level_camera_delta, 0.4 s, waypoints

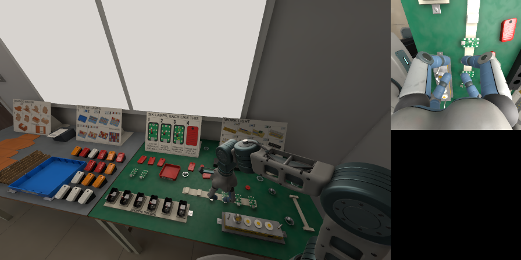R 117 580 327, 0 100 0, 84 0 55, 42, tips 0 -31 157, 31 0 158, 0 31 158, -30 0 157. Base. Camera 712, 0 57 82, 100 0 0

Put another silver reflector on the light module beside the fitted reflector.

R403536604501504500501t500500500i499500500m500500500r500500500 B500500500
